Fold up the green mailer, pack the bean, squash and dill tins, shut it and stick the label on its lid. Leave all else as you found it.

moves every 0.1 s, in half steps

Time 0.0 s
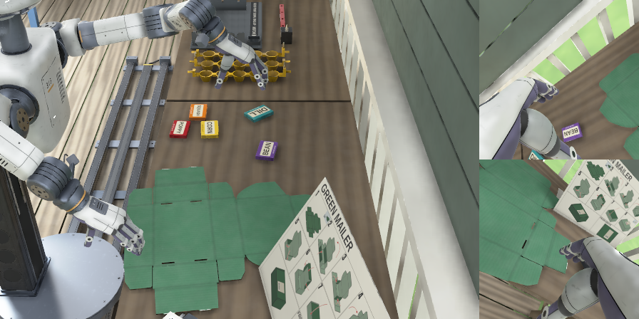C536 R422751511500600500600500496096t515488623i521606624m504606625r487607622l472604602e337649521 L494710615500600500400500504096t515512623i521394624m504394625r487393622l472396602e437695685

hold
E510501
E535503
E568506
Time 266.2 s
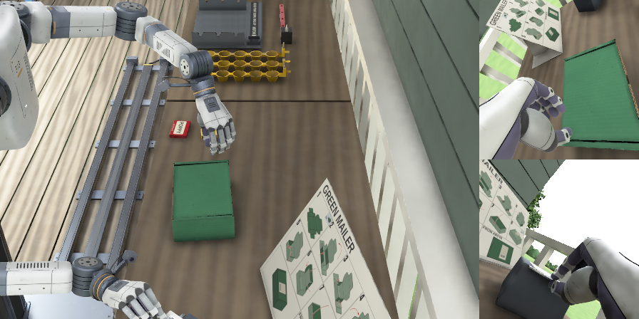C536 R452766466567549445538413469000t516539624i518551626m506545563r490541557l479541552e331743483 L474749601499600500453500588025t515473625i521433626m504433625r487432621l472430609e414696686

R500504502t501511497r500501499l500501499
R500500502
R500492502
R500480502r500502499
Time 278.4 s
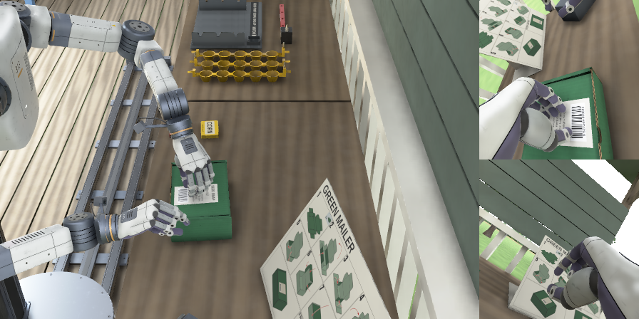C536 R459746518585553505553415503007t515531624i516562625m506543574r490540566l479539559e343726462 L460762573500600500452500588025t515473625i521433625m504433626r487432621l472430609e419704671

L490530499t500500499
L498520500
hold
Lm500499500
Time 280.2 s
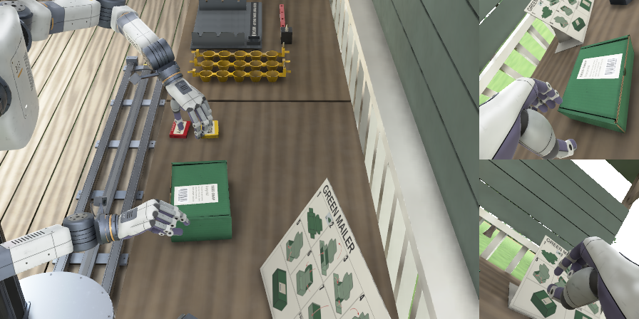C536 R459746518585553505553415504007t515531624i516562625m506543574r490540566l479539559e343726462 L459745616509599492429512569061t515491624i521415625m504415625r487415622l472413609e395695708

L501470627493474493500e407470567
L502476603494478495500
L502486555
L501496512500498500500
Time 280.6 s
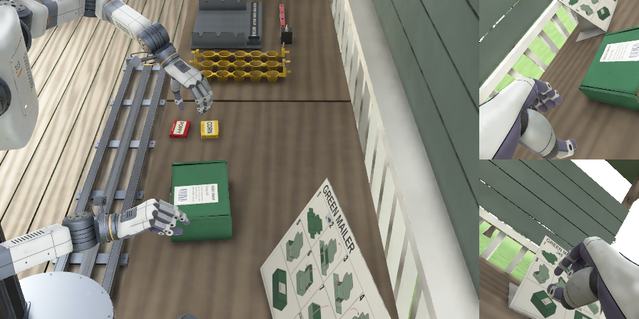C536 R459746518585553505553415504007t515531624i516562625m506543574r490540566l479539559e343726462 L459740637514599490420517558061t515491624i521415625m504415625r487415622l472413609e380690718

L502500498
hold
hold
hold
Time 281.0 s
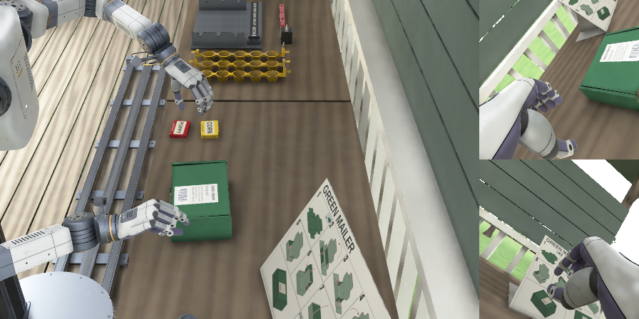C536 R459746518585553505553415504007t515531624i516562625m506543574r490540566l478539559e343726462 L459740636514599490420517558061t515491624i521415625m504415625r487415622l472413609e380690718

hold
hold
hold
hold
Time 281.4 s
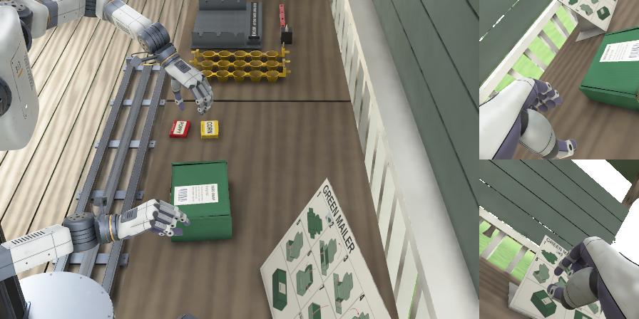C536 R459746518585553505553415503007t515531624i516562625m506543574r490540566l479539559e343726462 L459740636514599490420517558061t515491624i521415625m504415625r487415622l472413609e380690718

hold
hold
hold
hold
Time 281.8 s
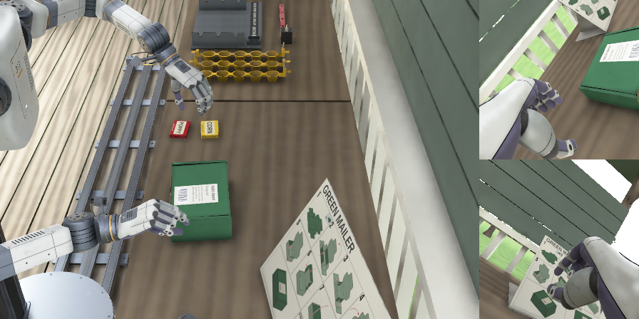C536 R459746518585553505553415504007t515531624i516562625m506543574r490540566l478539559e343726462 L459740636514599490420517558061t515491624i521415625m504415625r487415622l472413609e380690718

done
